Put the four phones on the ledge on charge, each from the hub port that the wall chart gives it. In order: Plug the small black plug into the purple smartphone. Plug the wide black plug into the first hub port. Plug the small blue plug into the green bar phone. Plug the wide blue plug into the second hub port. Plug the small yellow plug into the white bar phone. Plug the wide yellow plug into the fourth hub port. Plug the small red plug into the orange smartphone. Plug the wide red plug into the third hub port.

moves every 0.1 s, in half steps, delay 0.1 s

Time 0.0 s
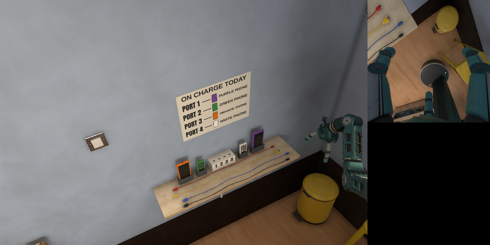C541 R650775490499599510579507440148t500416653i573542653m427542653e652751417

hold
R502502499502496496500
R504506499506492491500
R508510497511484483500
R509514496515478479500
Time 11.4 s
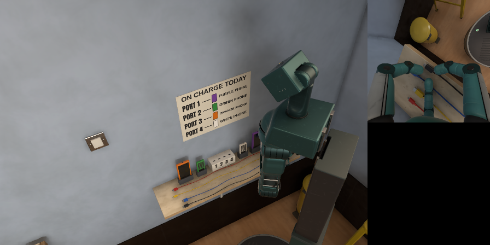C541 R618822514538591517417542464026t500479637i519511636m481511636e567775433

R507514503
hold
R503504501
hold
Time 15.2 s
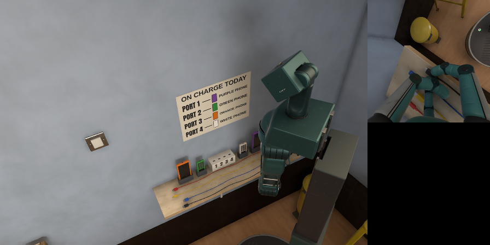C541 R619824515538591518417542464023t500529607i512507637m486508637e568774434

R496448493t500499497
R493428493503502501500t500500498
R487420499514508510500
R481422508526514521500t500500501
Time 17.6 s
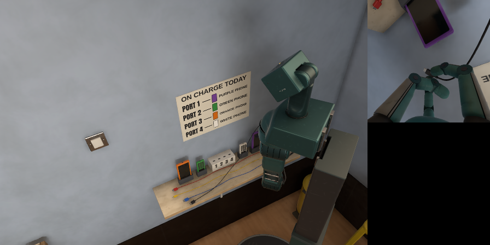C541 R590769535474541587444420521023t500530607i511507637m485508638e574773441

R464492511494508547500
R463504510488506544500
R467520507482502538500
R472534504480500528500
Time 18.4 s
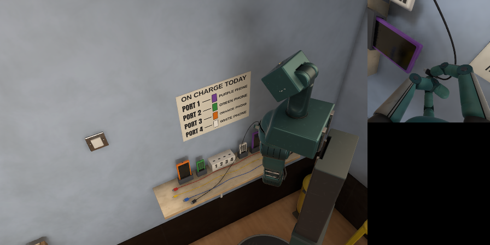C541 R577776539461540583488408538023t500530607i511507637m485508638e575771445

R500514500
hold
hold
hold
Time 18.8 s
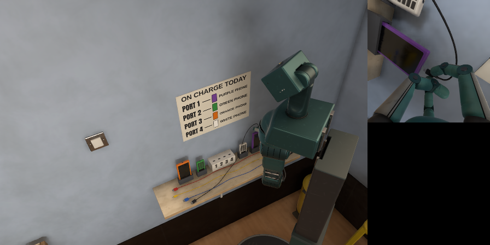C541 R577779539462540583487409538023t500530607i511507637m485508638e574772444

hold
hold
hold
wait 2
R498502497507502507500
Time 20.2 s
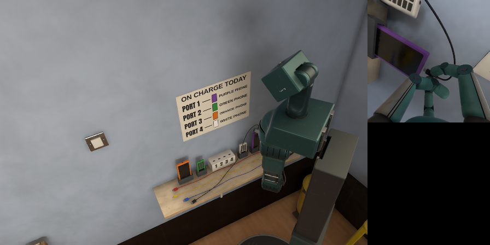C541 R577780538461532586494405532023t500529607i511507637m485508638e573773439

hold
hold
hold
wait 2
R500500500
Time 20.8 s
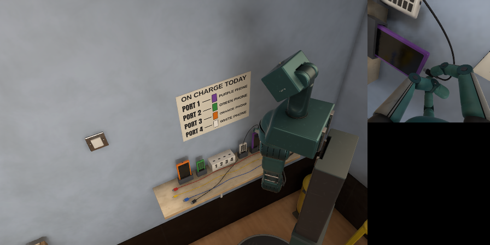C541 R577780538461532586494405532023t500530607i511507637m485508638e573773439

hold
hold
R500502500
R501502497
R501502497
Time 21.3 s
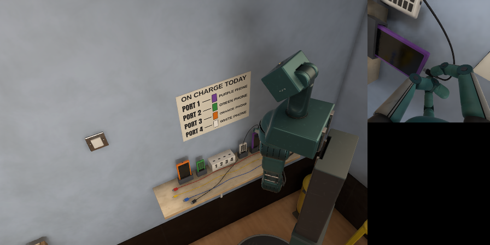C541 R577780538461532586494405532023t500530607i511507637m485508638e573773439

hold
R500502500
hold
R500504500
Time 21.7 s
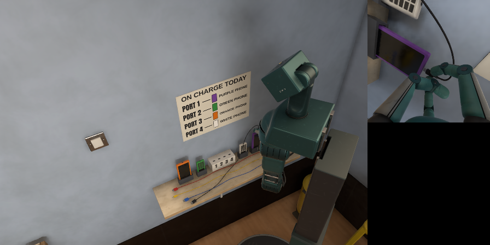C541 R577781537461532587494405532023t500530607i511507637m485508638e573773439

hold
hold
R500504500
hold
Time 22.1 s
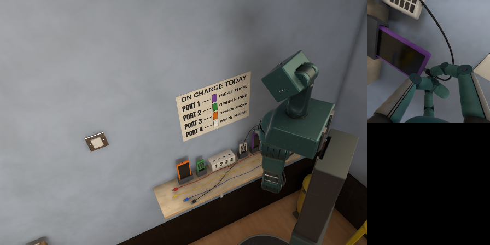C541 R577781537461532587494405532023t500529607i511507637m485508638e573773438

R500504500
hold
hold
hold
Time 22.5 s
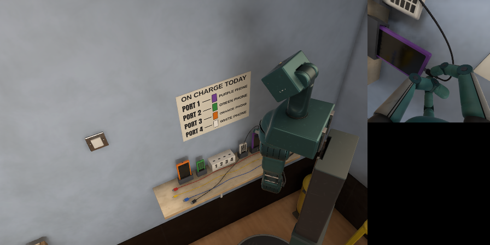C541 R577781537461531587494405532023t500530607i511507637m485508638e573773438

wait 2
Rt500476527i493496495m507496495
Ri486492488m515491488
Rt500486516i478488480m523487480
Rt500502496i476486476m525486476
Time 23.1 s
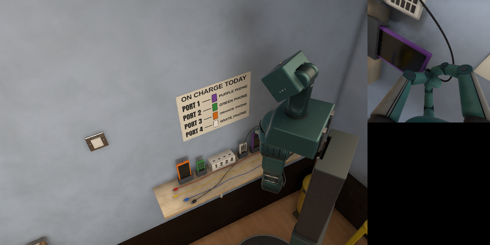C541 R577781537461532587494405532012t500513628i511507637m485508638e573773438

Rt500504495
hold
Rt500501500
Rt500512490
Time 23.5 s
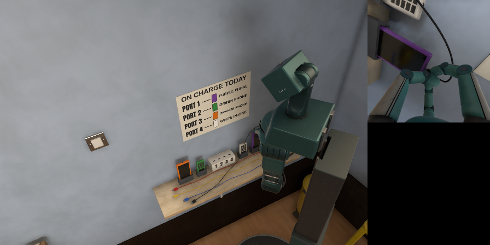C541 R577781537461532587494405532013t500514624i511507637m485508638e573773438

Rt500515482
hold
hold
hold
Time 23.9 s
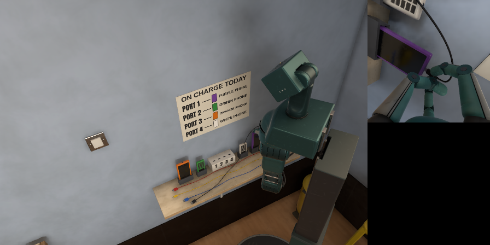C541 R577781537461532587494405532022t500527611i511507637m485509638e573773438

hold
hold
hold
hold
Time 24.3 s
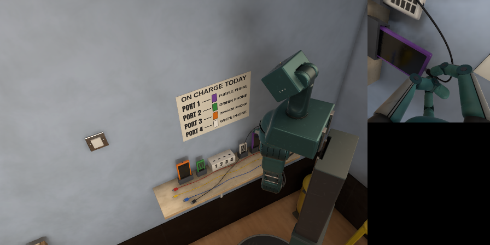C541 R577781537461532587494405532023t500530606i511507637m485509638e573773438

hold
R500504500
R500506500
R500508500
R500510500
R498512501
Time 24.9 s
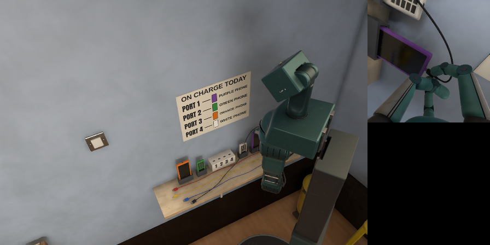C541 R577782537461531587494405532023t500530606i511507637m485509638e573773438

R499512503
R498512504
R498512504
hold
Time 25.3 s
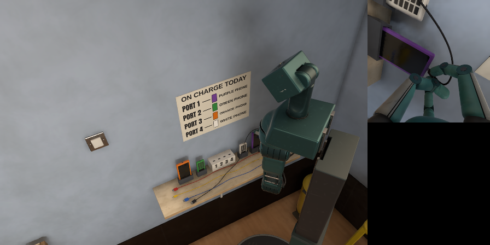C541 R577783537461531587495405532023t500530606i511506637m485509638e572774437

hold
hold
hold
hold
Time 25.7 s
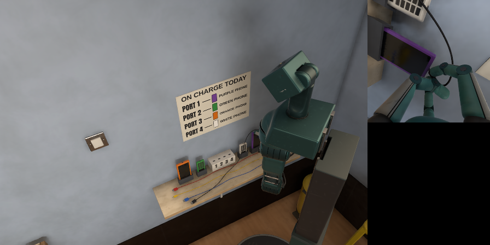C541 R577783537461531587495405532023t500530606i510506637m485509638e572774437

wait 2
R496504505
R498502504
R499500503
R498498501
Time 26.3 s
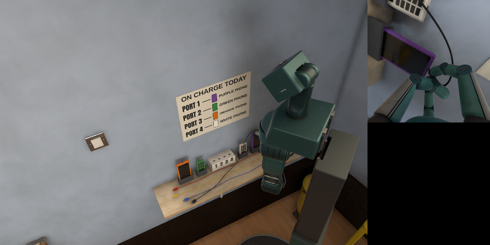C541 R577783536461531587495405532023t500530606i510506637m485509638e572774437

R500494500
R501492497
R501490494
R501488494t500499500
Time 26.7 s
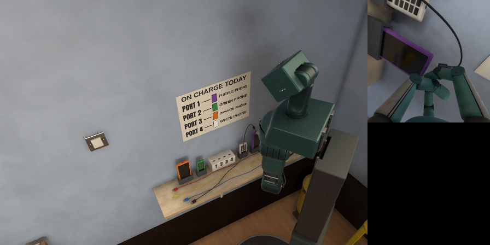C541 R577782536461532587494405532012t500530605i499499626m490506634e572774437

Rt500499502
R502496499t500499503
hold
hold
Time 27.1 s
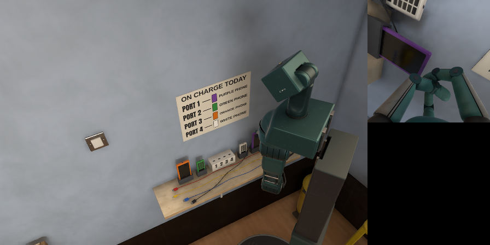C541 R577781535461532587494405532014t500531603i496497623m491505634e573774437

hold
Rt500498504
Rt500498503
Rt500498504
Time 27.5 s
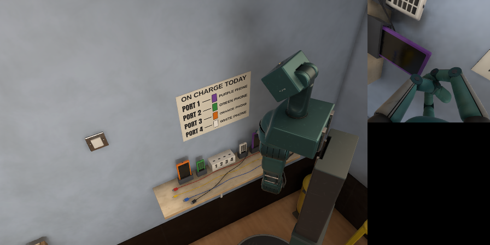C541 R577781535461532587494405532013t500531600i494497622m494504634e573774437

hold
hold
Rt500499506
hold
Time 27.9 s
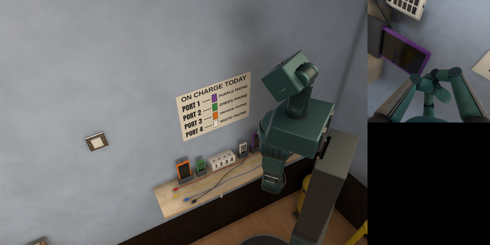C541 R577781535461532587494405532013t500531600i494497621m494503634e573774437

R510498501t500475529i513508513m497502503
R529496500t500459533i519511514m492505503
R551500505497496499500t500455532i524514514m488507501
R569508510494494494500t500465519i519511505m491505498
R581520519490488488500t500479509
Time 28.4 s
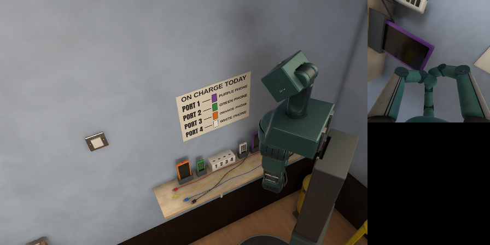C541 R583780536460532586494406533002t500500627i512507636m487508637e575773440

R583534525486484483500t500488504
R580544527482482480500t500494502
R569550525480484480500
R555550522479486483500
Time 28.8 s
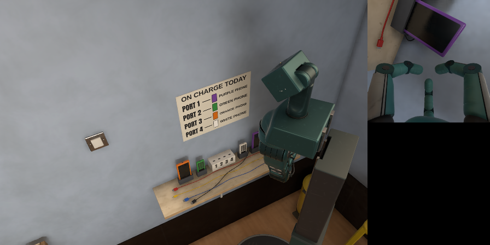C541 R600787540455544578480410539029t500477637i520512637m480512637e586767451

R540548517480490484500
R530544514481492486500
R521540510484494487500
R515532509486496490500
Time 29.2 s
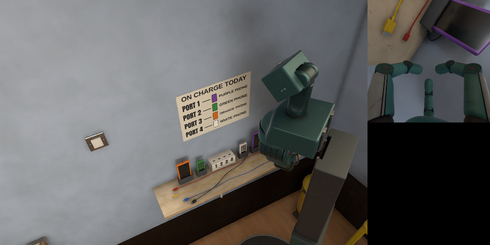C541 R609797543454558567468418548030t500477636i520512637m480512637e593760461

R512524507490498492500
R509514503
R504506499498500497500
hold
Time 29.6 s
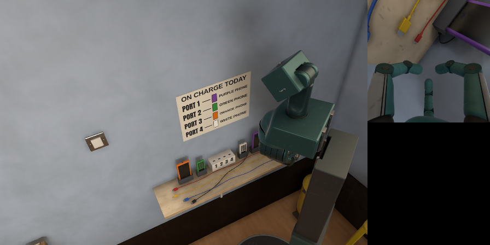C541 R612803545456566561461425553030t500477636i520512637m480512637e594757465

hold
hold
R498500501
hold
hold
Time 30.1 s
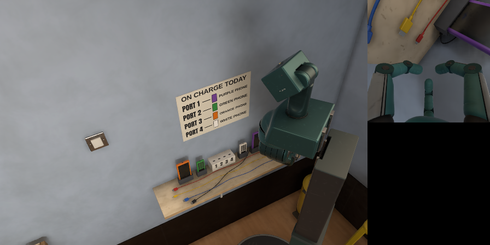C541 R612804545457567560460426554030t500477636i520512637m480512637e594757465

hold
R499478498501500502500
R493456497501502504500
R472454487505510516500
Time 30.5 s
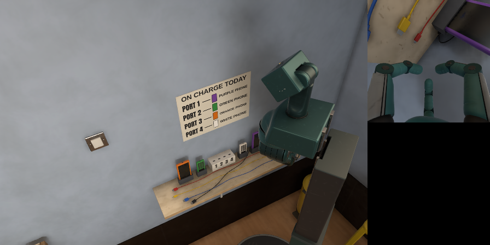C541 R612801545456566561461425554030t500477636i520512637m480512637e594757465

R446466476511518528500
R426486467512522537500
R416498462511522543500
R409508459505524544500
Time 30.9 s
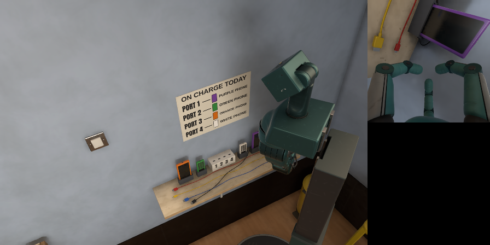C541 R600795540453553571485416552030t500477636i520512637m480512637e590763457

R407510460499522546500
R404512460494520547500
R402512459489520545500
R400510460482518543500
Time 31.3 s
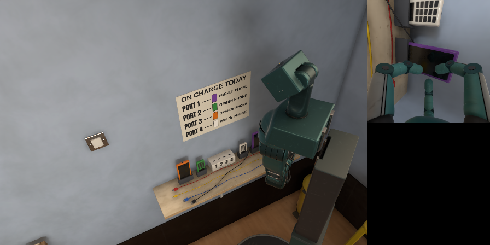C541 R580796532451538578521418553030t500477636i520512637m480512637e579771443

R399508458477516541500
R399510458471512540500
R401510457466510536500
R402510456463508531500
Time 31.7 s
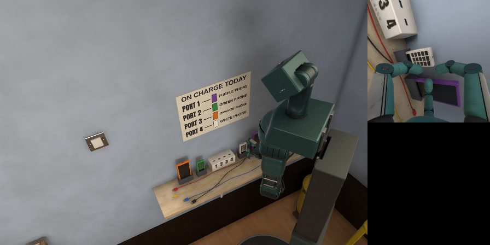C541 R559798523449538577549439563030t500477636i520512637m480512637e570775431

R403510453458506527500
R405510452455504522500
R405508450454502518500
R409506447454500513500
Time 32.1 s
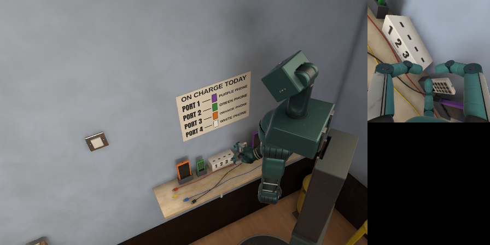C541 R538801512445551566561471574030t500477636i520512637m480512637e565776425

R411506444452500510500
R414504441449498507500
R415502439449498502500
R418502436450496497500
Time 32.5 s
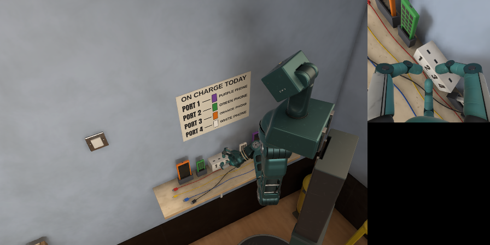C541 R519802499441568544562502578030t500477636i520512637m480512637e564776422

R420502433451496494500
R423500429451498491500
R423498426452500488500
R427500424452500486500
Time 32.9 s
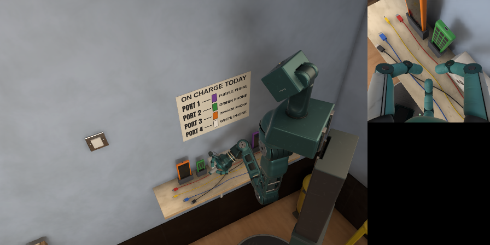C541 R502803484446582516562526574030t500477636i520512637m480512637e563776425

R429504420453500483500
R432508420456502481500
R435514423461504480500
R445524433467504483500
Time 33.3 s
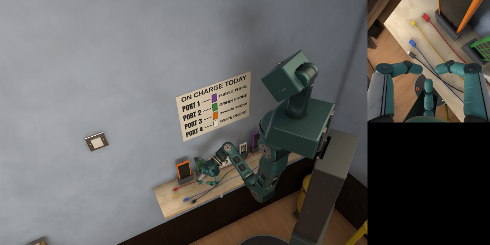C541 R488804466458590488568540562030t500477636i520512637m480512637e559775429

R453532447476504485500
R463540462485502491500
R472540475
R482536488
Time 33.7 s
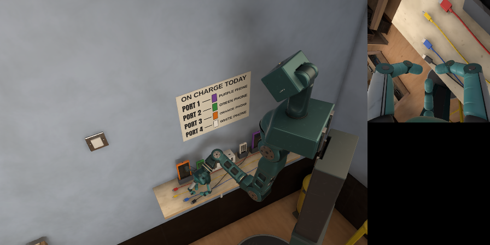C541 R479812454466591475573542554030t500477636i520512637m480512637e556775430

R491528494
R497516499
hold
hold
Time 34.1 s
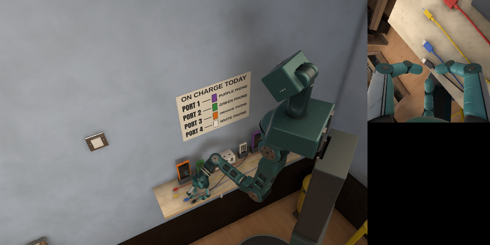C541 R477816453466591475573542554030t500477636i520512637m480512637e555775430

hold
R500500500
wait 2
R495514496499502498500
R489526490
R488530489500502500500
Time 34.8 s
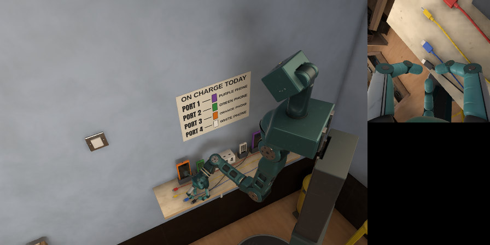C541 R476818453466591475573542553030t500477636i520512637m480512637e555775429

R489528490
R493522493
R493514497
R497506499
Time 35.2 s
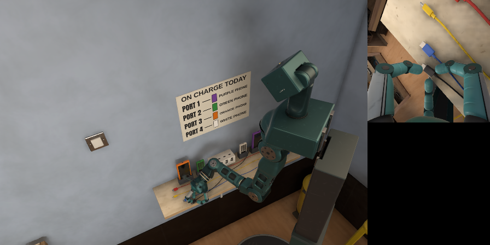C541 R474823451466591475574542553030t500477636i520512637m480512637e555775429

hold
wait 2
R499504498t500506500i496498500m505497500
hold
Rt500505500i496498500m505497500
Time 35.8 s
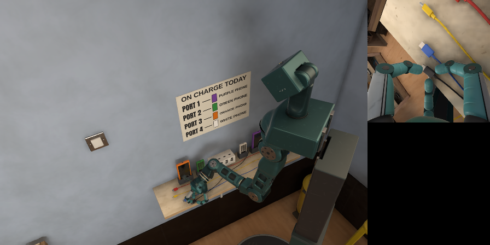C541 R474824451465591475573542553027t500479636i519511636m481511637e555775429

Rt500504500i496498500m505497500
R500502500t500503500i496498500m505497500
Rt500504500i500500501m501500500
Rt500504500i500500499m500500499
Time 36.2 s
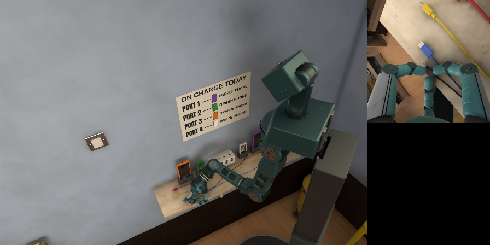C541 R474824451466591475573542553017t500485637i516509637m486508637e555775429

Rt500504500i500500499
Rt500504500
Rt500504500
Rt500504500
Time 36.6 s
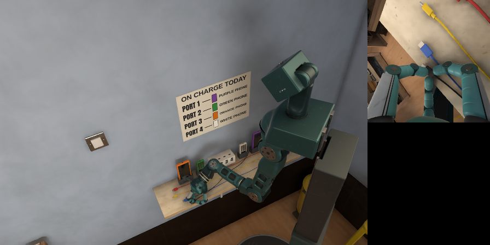C541 R474824451466591475573542553014t500490636i516509636m485508637e555775429

Rt500505500
hold
Rt500505500
hold
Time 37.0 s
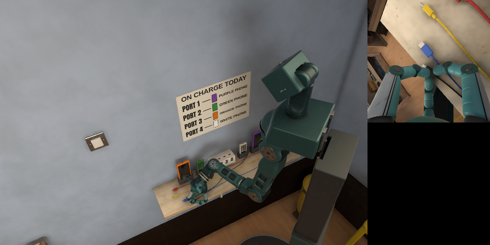C541 R474824451465590475573543553011t500494636i516509636m485508637e555775429

Rt500505500
Rt500504497i493496496m508495495
Rt500509492i485491489m516491488
Rt500513488i479488483m521488482
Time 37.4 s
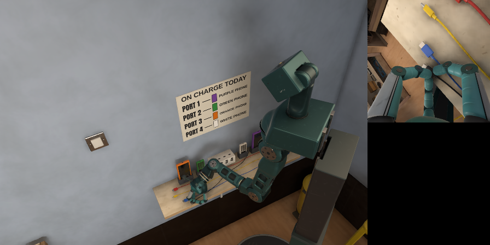C541 R474824451465590475573543553008t500498635i516509636m486508637e555775429

Rt500509492m521488482
Rt500504498m521488482
Rt500513489i478487483m522487482
Rt500513488i486492491m514492490
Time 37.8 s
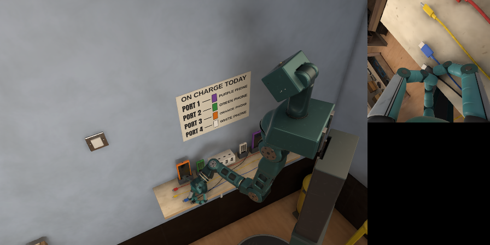C541 R474824451465591475573542553013t500510625i516509636m486508636e555775429

Rt500513488
Rt500510490
hold
hold
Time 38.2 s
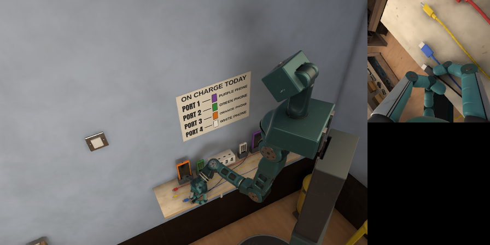C541 R474824451465591475573542553024t500526611i516509636m486508636e555775429

Ri490494494m510494494
hold
hold
hold
R499494503498506501500
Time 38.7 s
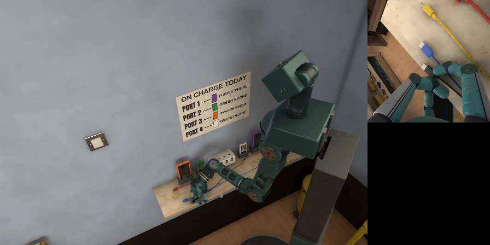C541 R474824451465591475573542553026t500530607i516509636m486508637e555775429

R501482504496512505500
R500458507493518512500t500499497
R503440508490522514500
R504420509489524517500
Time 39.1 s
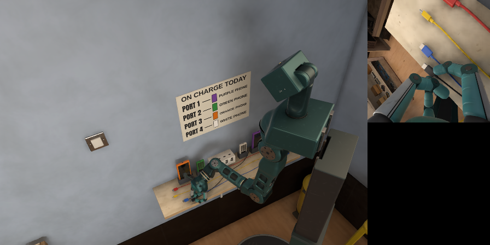C541 R474820452460589476576546546026t500530606i517510637m486508637e557775427

R504408509489520519500
R502402511490512518500t500500501
R502400511492506517500t500501502
R503398512495500518500
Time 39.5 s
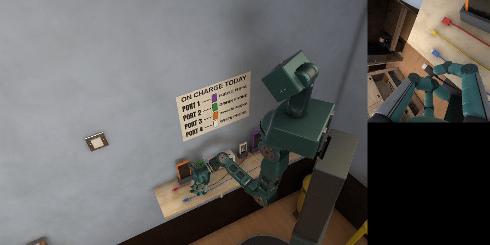C541 R474801453446581476574559532026t500529604i517510637m487508637e561776424

R506400513496496517500
R511402517499494513500
R513402520499494513500
R517404522498496511500
